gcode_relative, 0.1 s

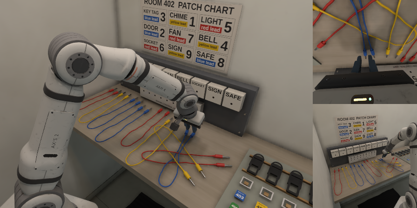R 510 -359 63, 41 -13 -90, 31 95 0, 20. Camera -184 -403 608, 81 23 -53, 29 -96 2

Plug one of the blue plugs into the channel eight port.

G91 G1 X4.2 Y-1.6 Z-11.7
